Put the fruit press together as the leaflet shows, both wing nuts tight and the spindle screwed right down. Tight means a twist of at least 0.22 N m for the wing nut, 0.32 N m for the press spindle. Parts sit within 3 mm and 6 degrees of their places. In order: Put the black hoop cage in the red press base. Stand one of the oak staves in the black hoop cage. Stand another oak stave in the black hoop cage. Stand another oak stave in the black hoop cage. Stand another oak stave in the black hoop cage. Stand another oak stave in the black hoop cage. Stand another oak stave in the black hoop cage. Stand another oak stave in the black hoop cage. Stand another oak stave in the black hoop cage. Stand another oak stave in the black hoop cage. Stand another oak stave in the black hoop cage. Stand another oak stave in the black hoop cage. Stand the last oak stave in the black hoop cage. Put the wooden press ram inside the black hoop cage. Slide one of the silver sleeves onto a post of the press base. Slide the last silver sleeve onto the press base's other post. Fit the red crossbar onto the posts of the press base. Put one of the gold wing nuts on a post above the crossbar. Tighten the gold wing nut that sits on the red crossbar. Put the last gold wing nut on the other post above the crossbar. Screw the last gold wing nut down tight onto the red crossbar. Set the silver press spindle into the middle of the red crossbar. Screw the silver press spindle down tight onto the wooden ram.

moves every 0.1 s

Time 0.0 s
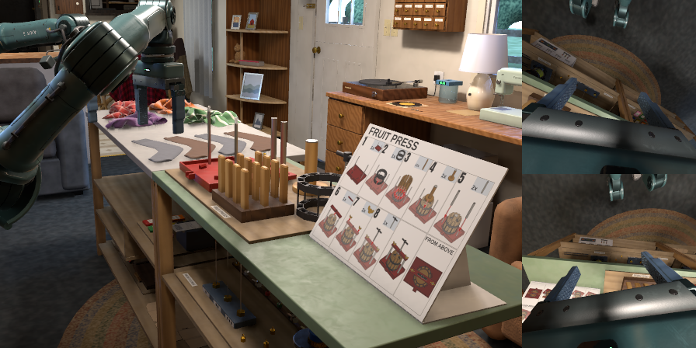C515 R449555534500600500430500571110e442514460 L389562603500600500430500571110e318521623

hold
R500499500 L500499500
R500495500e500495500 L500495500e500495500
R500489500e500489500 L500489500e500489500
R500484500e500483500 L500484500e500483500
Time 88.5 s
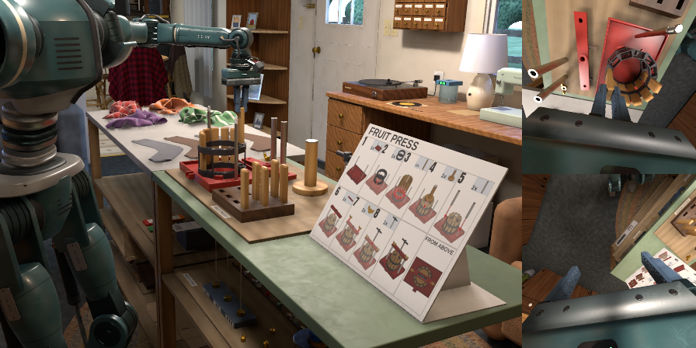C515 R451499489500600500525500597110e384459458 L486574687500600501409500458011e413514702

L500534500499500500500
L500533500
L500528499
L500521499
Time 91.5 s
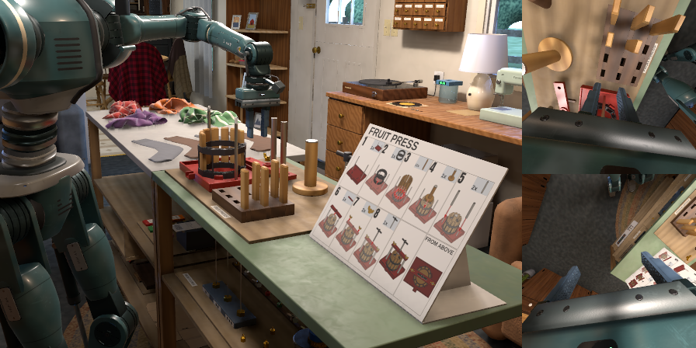C515 R451499489500600500525500597110e384459458 L499579627500600501410500457030e453508683

L501512449
L500523458
L499530472
L499530487
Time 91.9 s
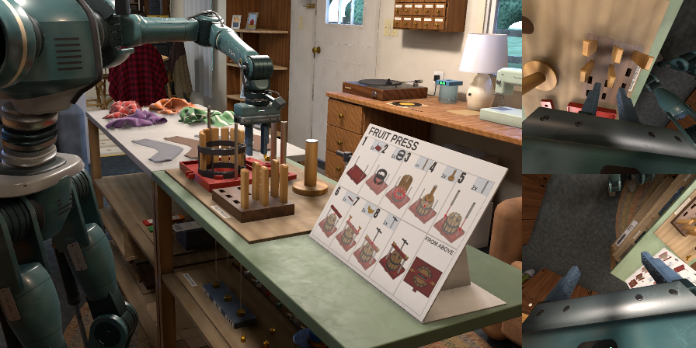C515 R451499489500600500525500597110e384459458 L499588610500600501409500457030e463511671

L500523497
L500515500
L500507500
hold
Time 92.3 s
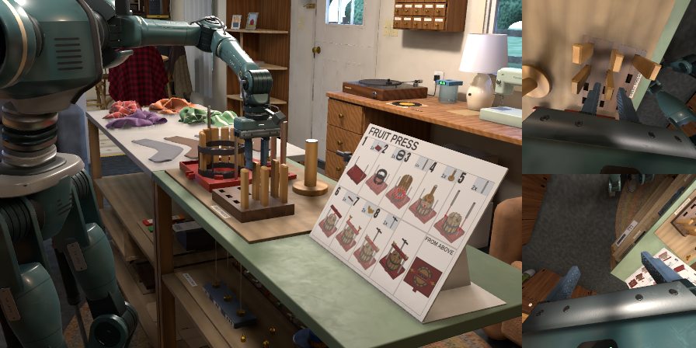C515 R451499489500600500525500597110e384459458 L499595609500600501410501457030e464514669

hold
L500500501499499500470
hold
L500500500500500500500
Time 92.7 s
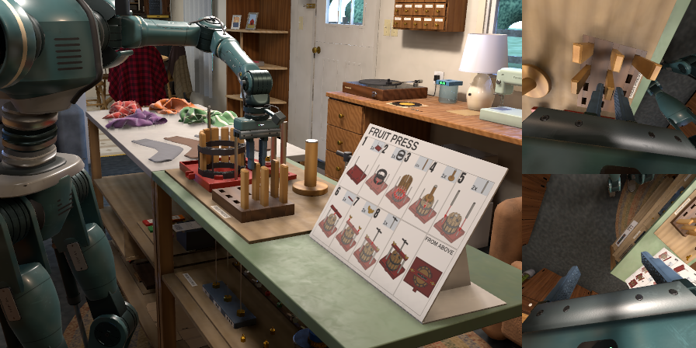C515 R451499489500600500525500597110e384459458 L499595609500600500410500457016e464514670

hold
hold
hold
hold
hold
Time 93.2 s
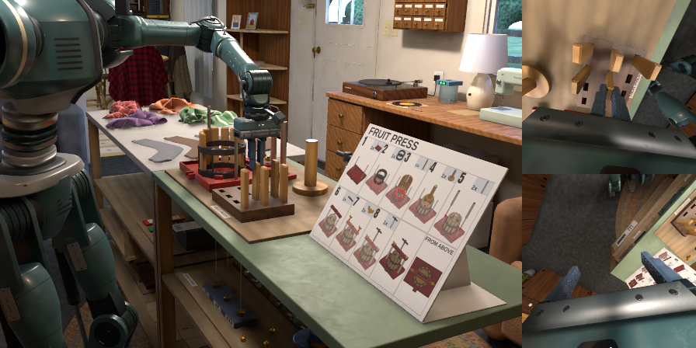C515 R451499489500600500525500597110e384459458 L499595609500600501410500457011e464514669

L500490500
L500478501e498488504
L499463503500497500500
L495453508500494500500
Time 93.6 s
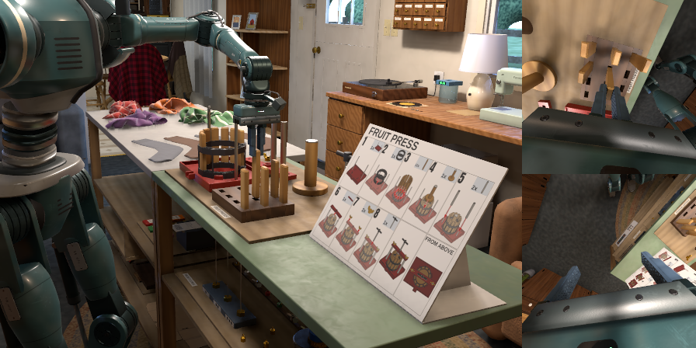C515 R451499489500600500525500597110e384459458 L499584610500600500411501455011e463510671

L488453519500492500500
L481461532501490500500
L476472541501490500500
L473479545500490501500
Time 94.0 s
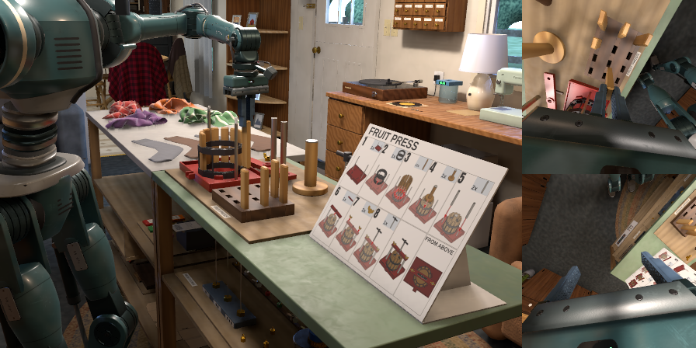C515 R451499489500600500525500597110e384459458 L490569623501600501418501443011e452506683

L471483547500490501500
L471483547501489500500
L471483547501490500500
L472483548501490501500
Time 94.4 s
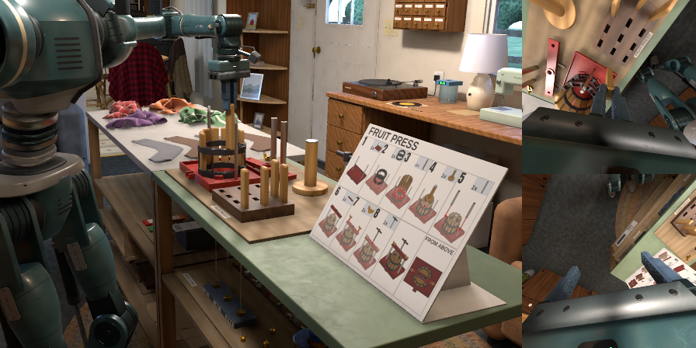C515 R451499489500600500525500597110e384459458 L479561643501600500427501431011e431509697

L471484548500490501500
L471484547500490500500e447518510
L473488545501490500500e451520506
L476496540501491501500
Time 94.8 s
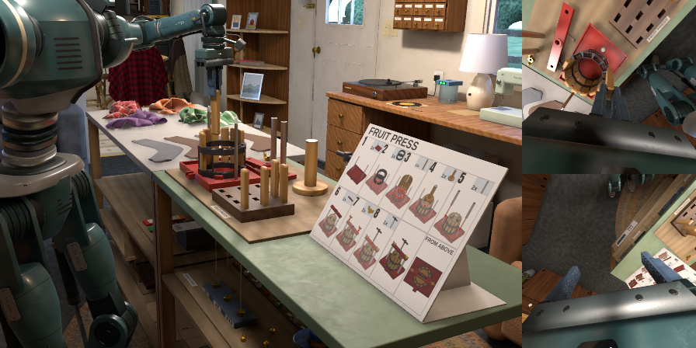C515 R451499489500600500525500597110e384459458 L467556662501600500438501422011e408517702

L484509527501493501500
L492520514500495501500
L497519505500497500500
L500512502
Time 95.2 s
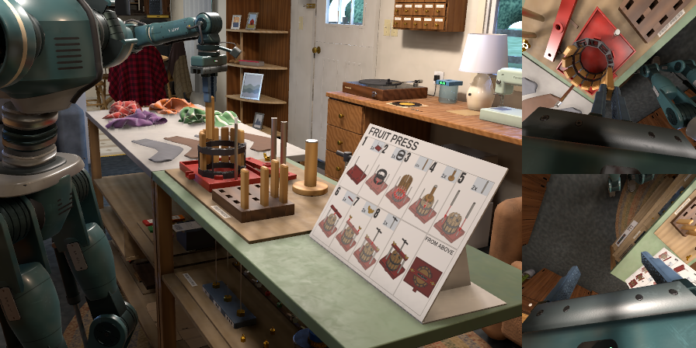C515 R451499489500600500525500597110e384459458 L464562668500600500443500418011e399519702

hold
L500501500
hold
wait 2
L499505499
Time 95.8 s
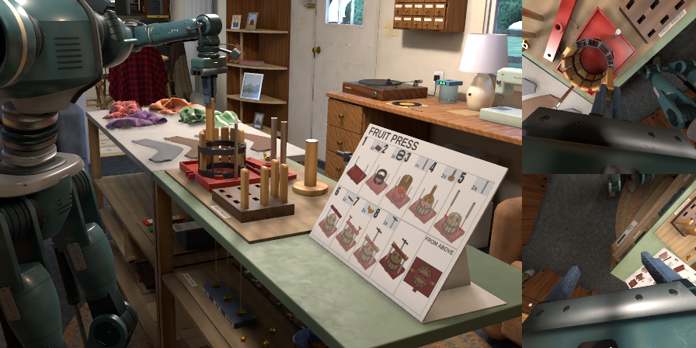C515 R451499489500600500525500597110e384459458 L464563668501600500443501418011e399519702

L498511498500500501500
L498516498
L498520499e497501500
L499525500e496502500
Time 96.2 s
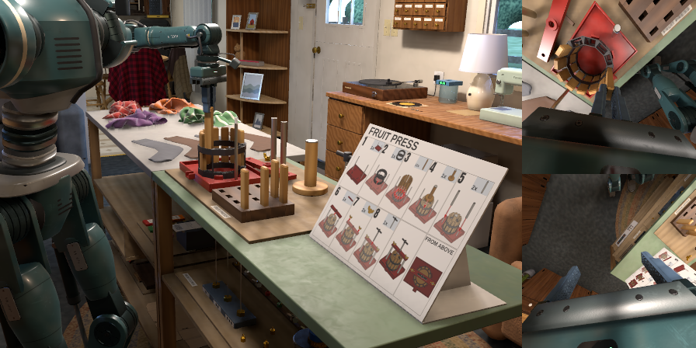C515 R451499489500600500525500597110e384459458 L463570667500600500443500418011e398519702

L500531500e499500500
L500534500e501499500
L500533500e503499500
L500528500e504498500
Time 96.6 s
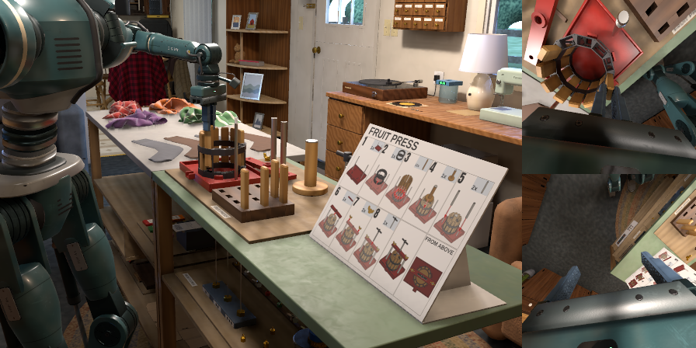C515 R451499489500600500525500597110e384459458 L463584667499600501443500418011e398519702

L500522500e504499500
L500514500
L500508500
hold
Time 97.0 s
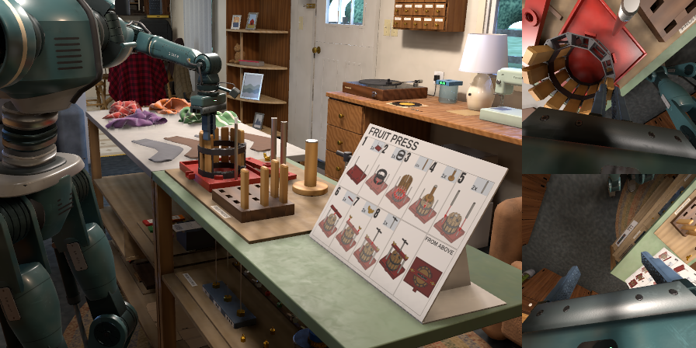C515 R451499489500600500525500597110e384459458 L463590667500600501443500418011e400518702

L500501500
hold
hold
L500500500500500500513
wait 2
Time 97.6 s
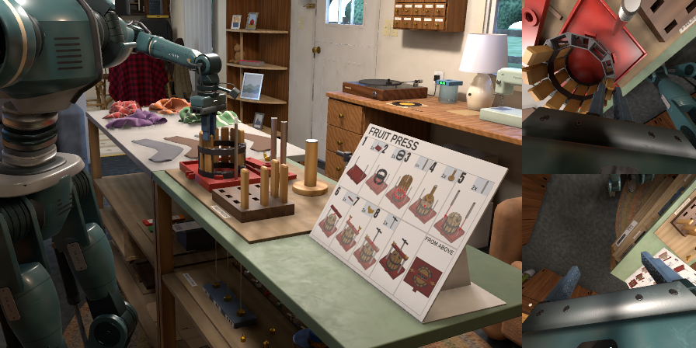C515 R451499489500600500525500597110e384459458 L463590667500600501443500418020e400518702

hold
L500495500
L500485500
L502472497500502500506
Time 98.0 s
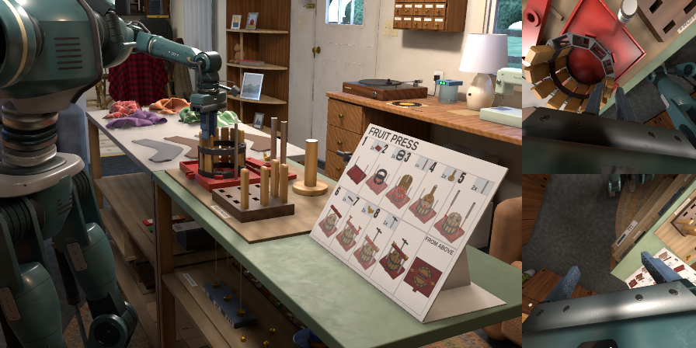C515 R451499489500600500525500597110e384459458 L463587667500600501443500418024e399518702

L505460492500506500500
L512463481500509500500
L521480467500510500500
L529497456500510501500
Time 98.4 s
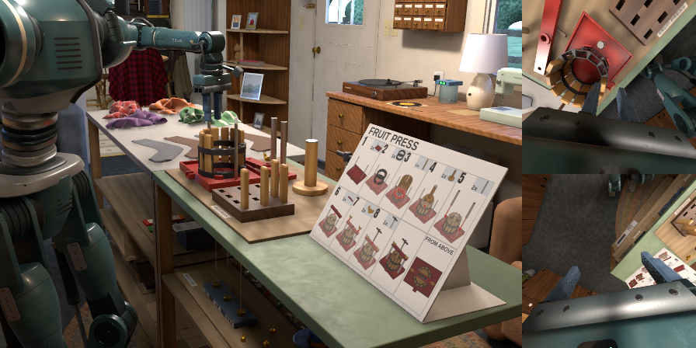C515 R451499489500600500525500597110e384459458 L468574659500600500434501424030e407516702

L533505453500510501500
L535508454500510500500
L536508455499510499500
L539508457499510500500e559484471
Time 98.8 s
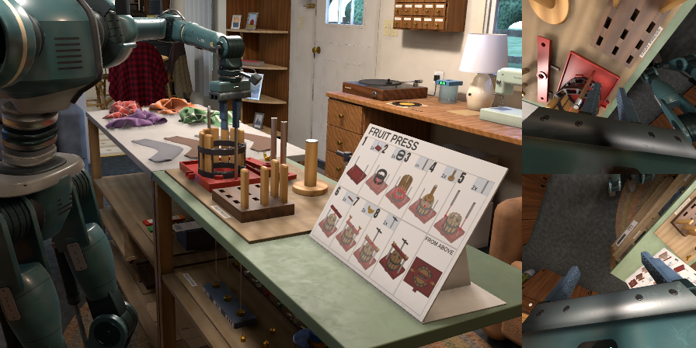C515 R451499489500600499525501597110e384459458 L480576642500600501425500434030e434510695

L542508459499510500500e555487468
L544507462500510499500e550491464
L544509464500510499500e545496462
L543513468499510499500e538500463
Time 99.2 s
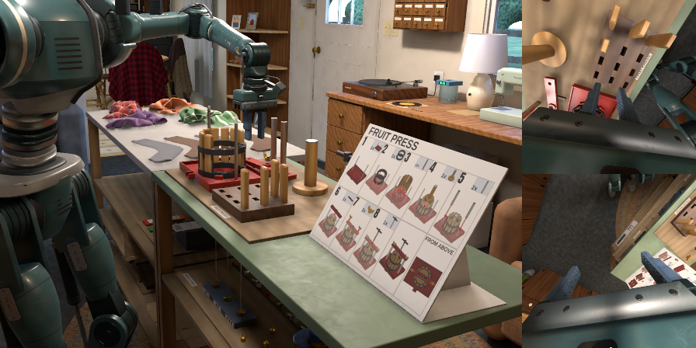C515 R451499489500600499525500597110e384459458 L500580623500600501415500447030e456505679

L538522473499510499500
L527530482499508499500
L514532492500505499500
L504526499
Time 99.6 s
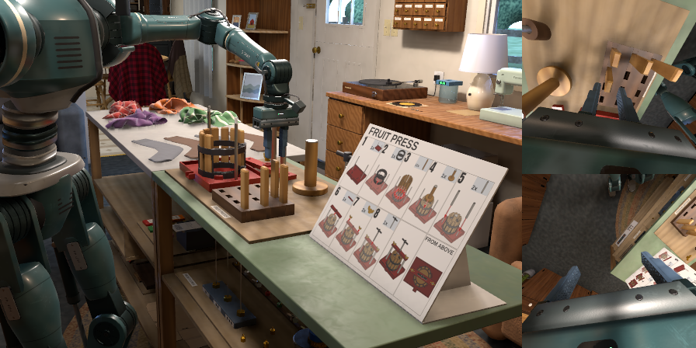C515 R452499489500600500525500597110e384459458 L511590615500600501410500457030e466509667

L500517501
L500508501
L500503501
hold
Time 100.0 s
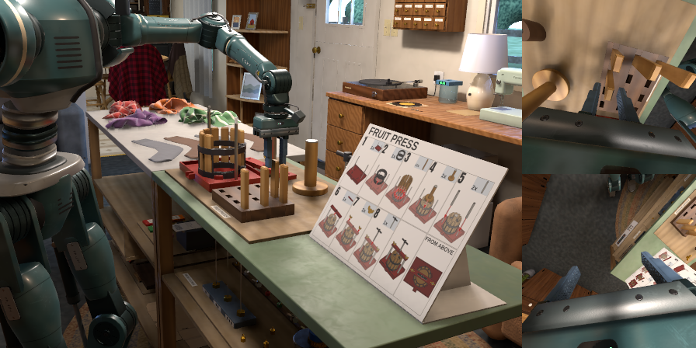C515 R451499489500600500525500597110e384459458 L512595615500600501410501457030e466512667

hold
L500500500500500500470
hold
hold
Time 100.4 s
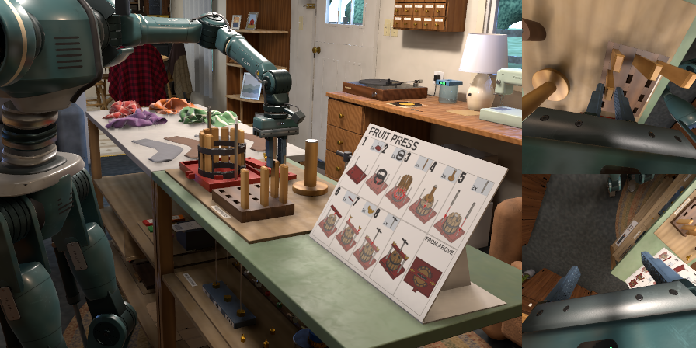C515 R451499489500600500525500597110e384459458 L511595615501600501410501457016e466512667

hold
hold
hold
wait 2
L500490500
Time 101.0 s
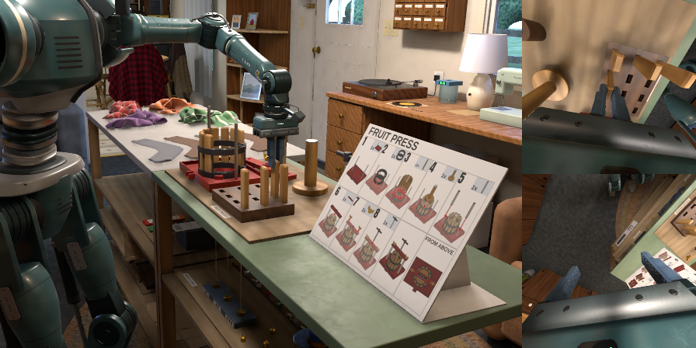C515 R451499489500600500525500597110e384459458 L511595615501600501410501457011e466512667

L500479501
L499463503500503500500
L497453509500506500500
L493453522500509500500
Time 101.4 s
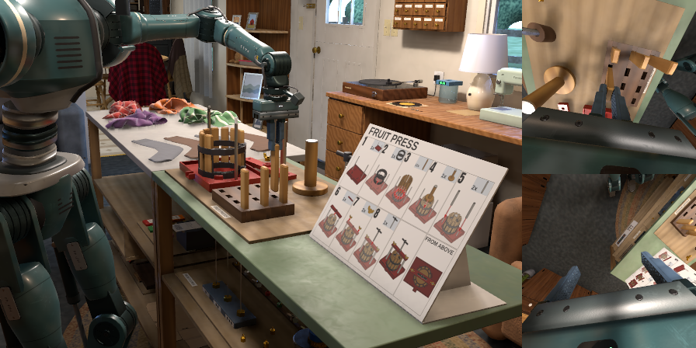C515 R451499489500600500525500597110e384459458 L511581616501600501408501461011e463506671

L487461535500510501500
L484472544500510501500
L482479549500510500500
L481483552501510500500
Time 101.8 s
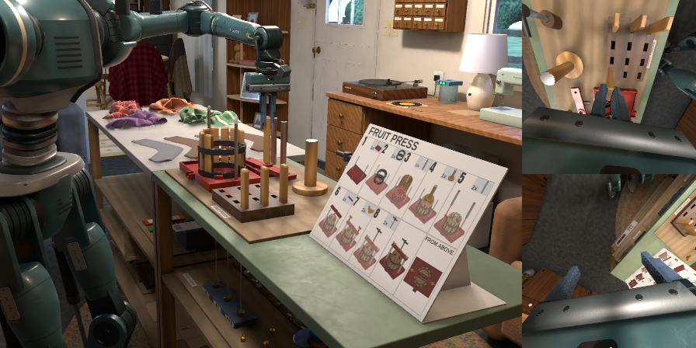C515 R451499489500600500525500597110e384459458 L505568634501600500403501475011e450504684

L481484552501510500500
L481484551501510501500
L481484551500510501500
L481483551500511500500
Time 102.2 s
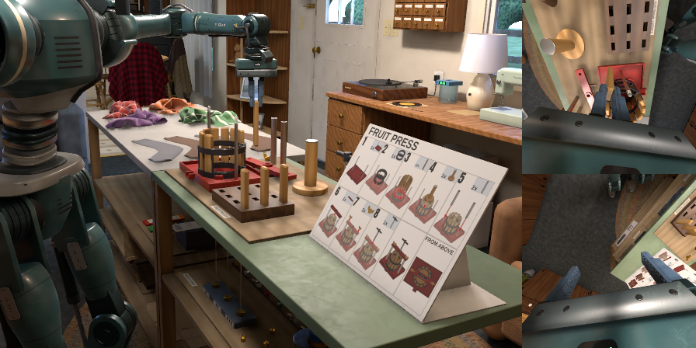C515 R451499489500600500525500597110e384459458 L497561655501600500401501489011e434507695

L481484552501511500500
L482488549501510500500
L484496543501508501500e474513506
L490509529501507501500e483511503
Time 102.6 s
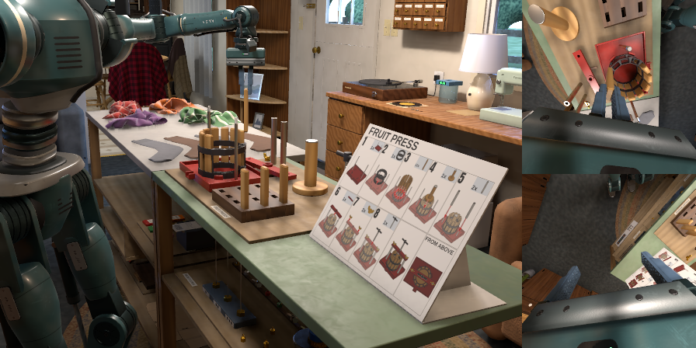C515 R451499489500600500525500597110e384459458 L490557676501600500400501504011e420512700

L495519515500505500500e490507501
L499518504500503500500e495503500
L500512501
hold
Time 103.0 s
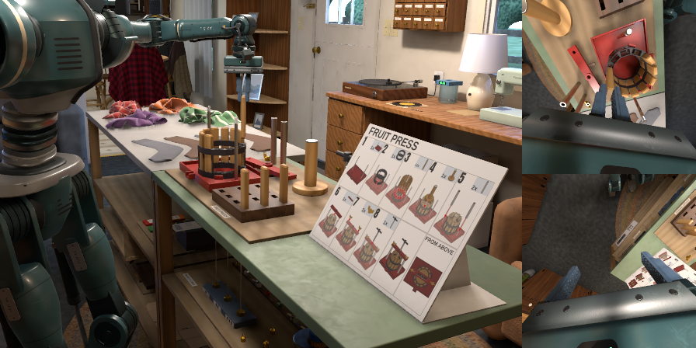C515 R451499489500600500525500597110e384459458 L488563679500600500400500509011e417514701

hold
hold
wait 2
L499506499
L498512498
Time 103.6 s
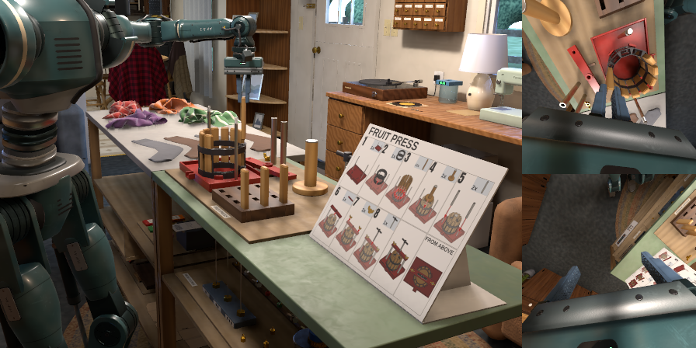C515 R451499489500600500525500597110e384459458 L488564679500600500400500509011e417514701

L498516499
L499519499
L499525500
L499531500
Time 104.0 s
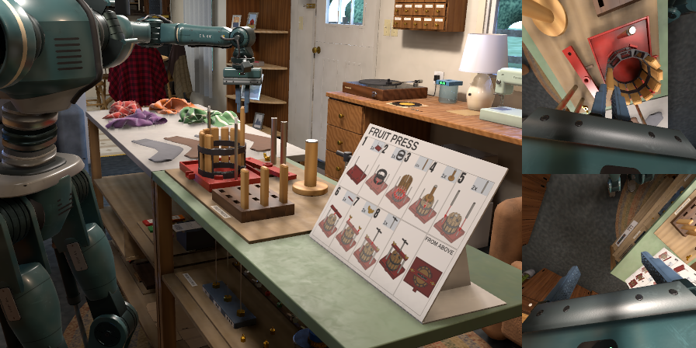C515 R451499489500600500525500597110e384459458 L488573679500600500400500509011e416515701

L500534500
L500533499
L500528500
L500522500
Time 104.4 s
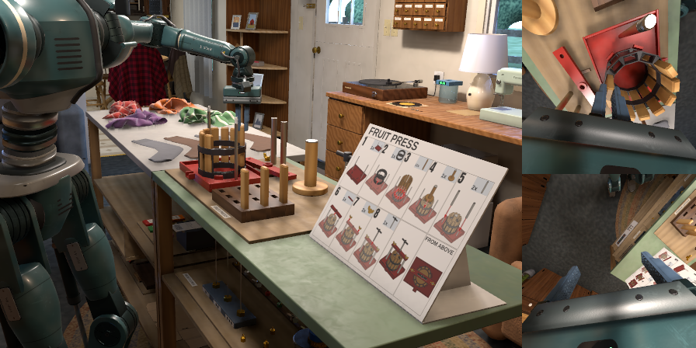C515 R451499489500600500525500597110e384459458 L488586679500600501400500509011e418514701

L500514500
L500508500
L500504500
hold
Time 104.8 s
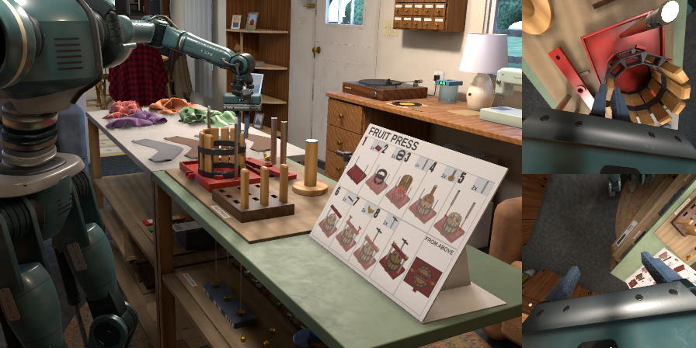C515 R451499489500600500525500597110e384459458 L488590679500600501400500509011e419514700

hold
L500501500500499500513
hold
L500501500500500500500
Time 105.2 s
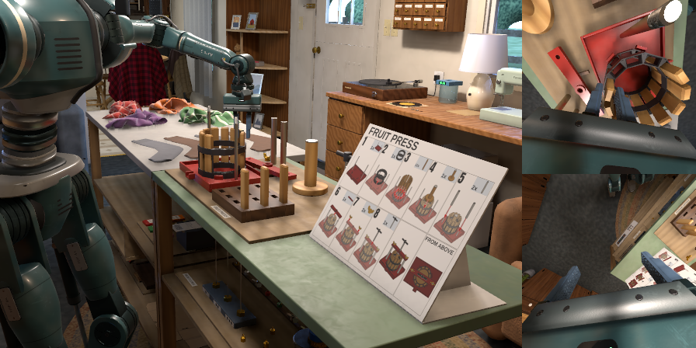C515 R451499489500600500525500597110e384459458 L488591679500600501400500508024e419514700

hold
L500498500
L500490500
L500479499500500500506
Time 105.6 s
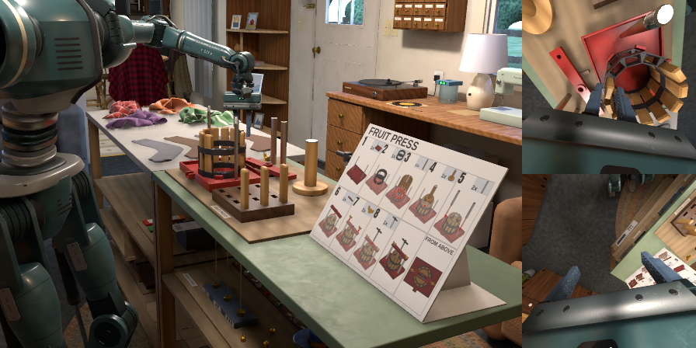C515 R451499489500600500525500597110e384459458 L488588679500600501400500508024e419514700

L500463496500497500500
L501452491500494500500
L502453478500492500500
L502462464500492501500
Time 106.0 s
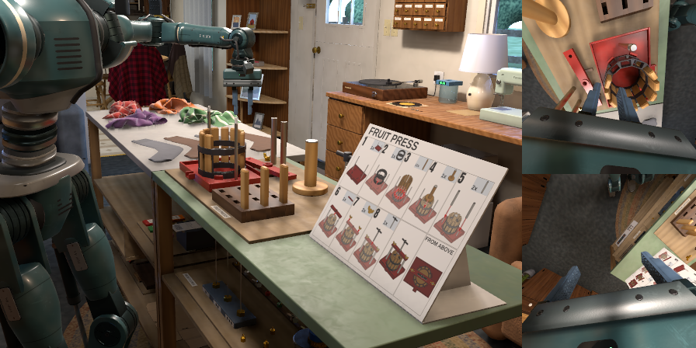C515 R451499489500600500525500597110e384459458 L488570672501600500400501499030e418513701

L503479452500492501500
L504493445500492500500
L504503443500492500500
Re501500500 L503507443499492500500e536486486
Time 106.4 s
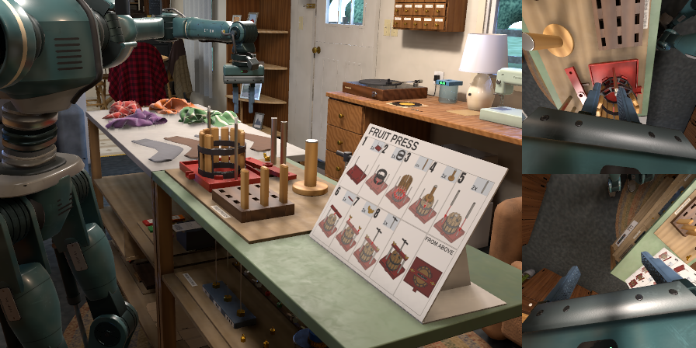C515 R451499489500600499525500597110e384459458 L489567650500600501401501488030e429510697

L503510443499492500500
L504509444499492500500
L503510443499492501500
L503509443499492500500
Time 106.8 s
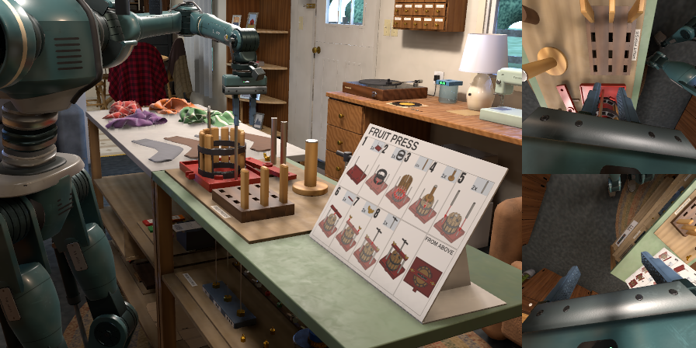C515 R451499489500600499525501597110e384459458 L490571626500600501403500477030e446504688

L503509443500492500500e540489466
L504509443500491500500
L504511445499491500500
L503516448499492500500
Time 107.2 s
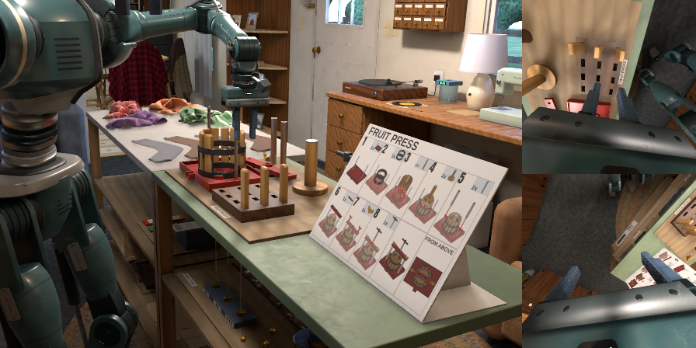C515 R451499489500600499525500597110e384459458 L492576602500600501407500465030e462502671

L503529458499492499500
L502540470499493499500
L500540485500495500500
L500532496
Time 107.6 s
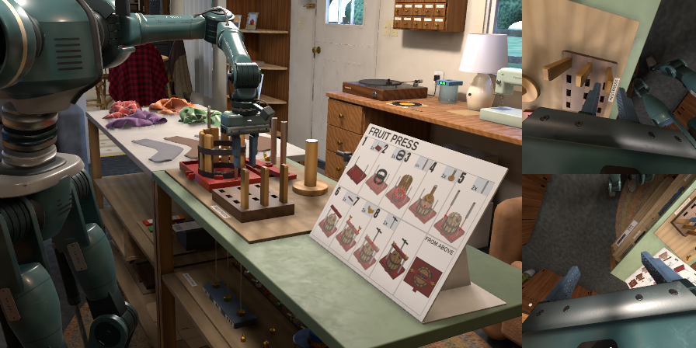C515 R451499489500600499525500597110e384459458 L492591591500600501410500457030e471508658

L500521501e502508497
L500511501499500499500e500502500
L501504500
hold
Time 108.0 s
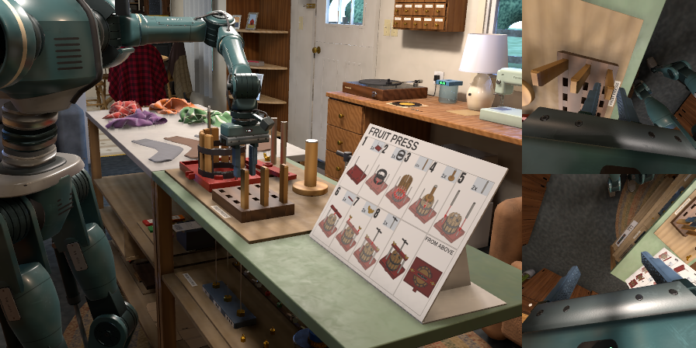C515 R451499489500600500525500597110e384459458 L492595592501600501410501456030e472510657

hold
L500500500500500500470
hold
hold
hold
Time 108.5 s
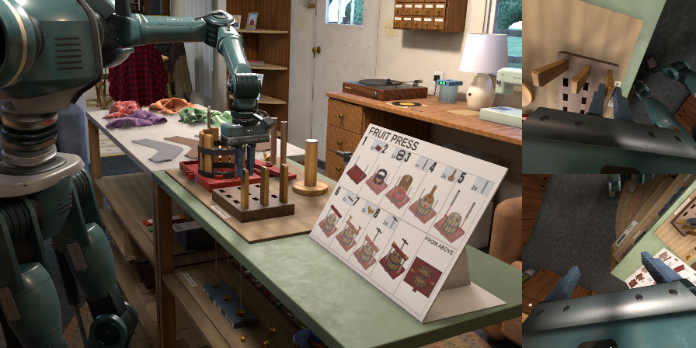C515 R451499489500600500525500597110e384459458 L492595592501600500410501456012e472510657

hold
hold
hold
hold
L500491500
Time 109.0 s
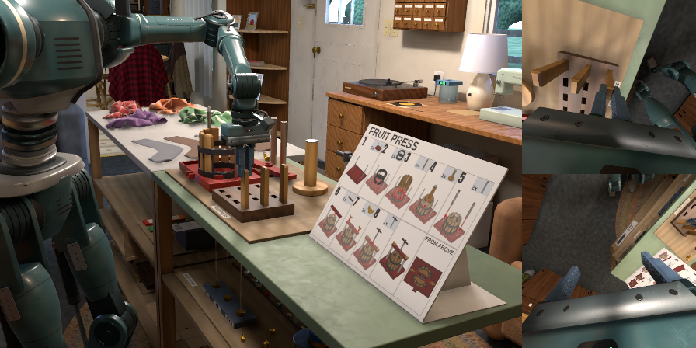C515 R451499489500600500525500597110e384459458 L492595592501600501410501456011e472510657

L500481501500499500500
L499466503500495500500
L498457507500490500500
L495456519500486501500
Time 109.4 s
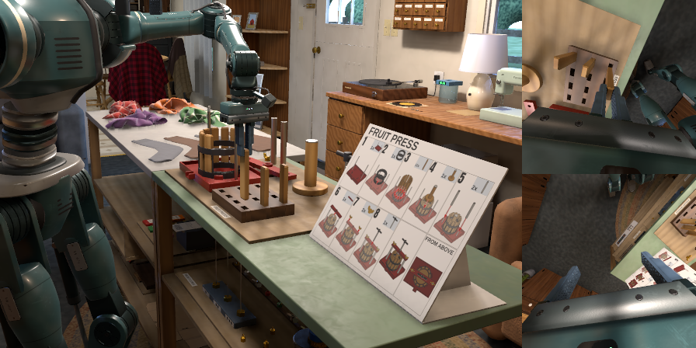C515 R451499489500600500525500597110e384459458 L492580594501600500415501448011e469504661

L491463532500484501500
L488474542501482500500e471490539
L486484548501482500500e466495540
L485489550501482501500
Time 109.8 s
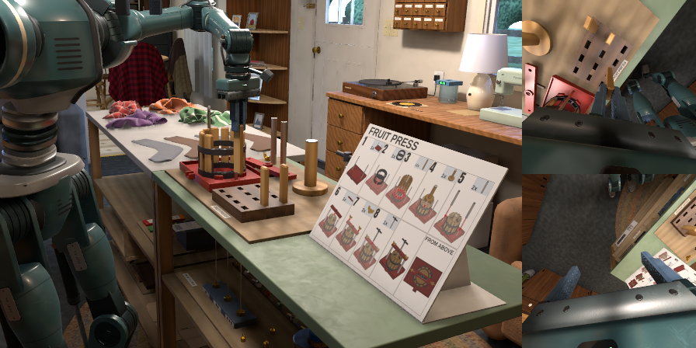C515 R451499489500600500525500597110e384459458 L487570612501600500431501428011e458500676

L485489551500482501500
L486489551500481500500
L486490551501482500500
L486490551501482500500
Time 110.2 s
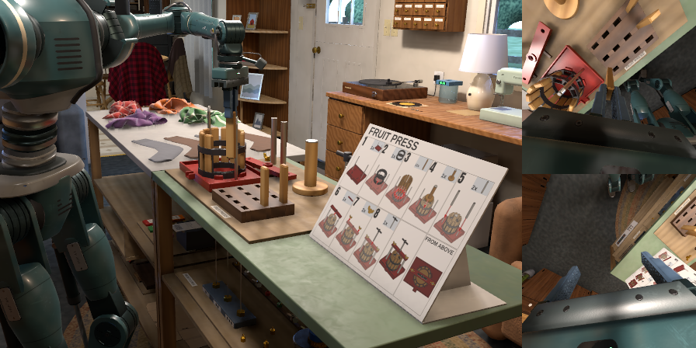C515 R451499489500600500525500597110e384459458 L481565633500600500452500412011e439505692

L486489551501482500500
L485489551501481500500
L485489550501482500500
L487490548501483500500
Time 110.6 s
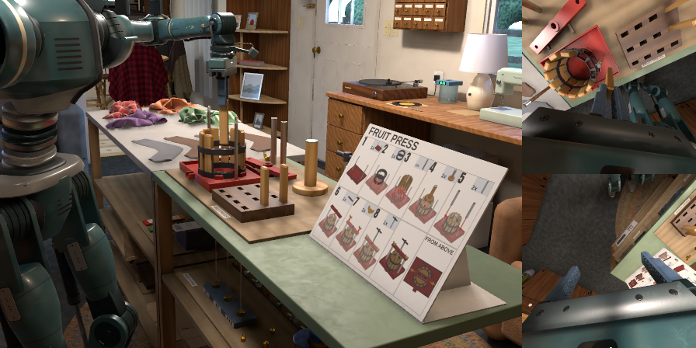C515 R451499489500600500525500597110e384459458 L474561654501600500477500403011e419514701

L489493543501485500500
L492501530501489501500e478512502
L496509516500493501500e489508500
L499511506500496500500e494505500
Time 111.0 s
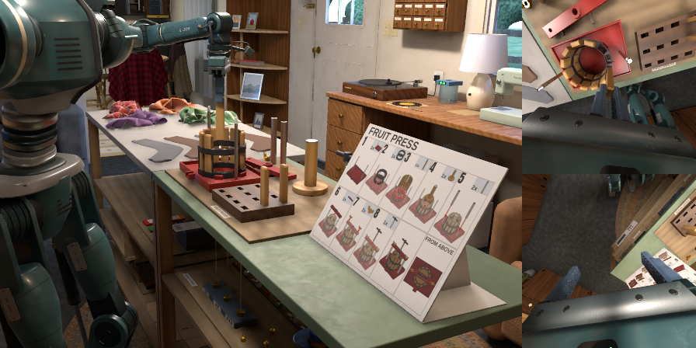C515 R451499489500600500525500597110e384459458 L472562665500600500491500400011e408519702

L500508502
L500504500
hold
hold
L500500500
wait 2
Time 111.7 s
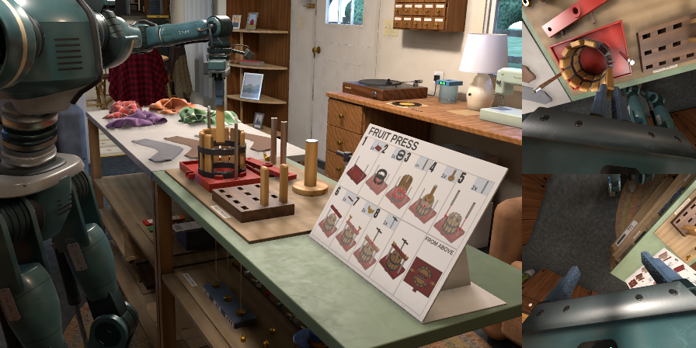C515 R451499489500600500525500597110e384459458 L472564665500600500492500400011e408519702

L499506499
L498511499
L497516499500500501500
L498519499
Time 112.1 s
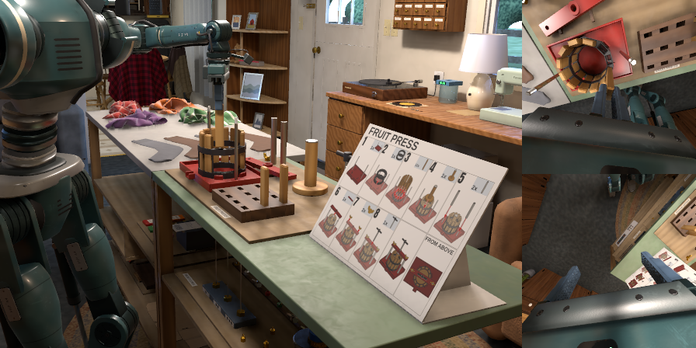C515 R451499489500600500525500597110e384459458 L471568664500600500492500400011e407519702

L500525500
L500531500
L500534500
L500533500e501501500
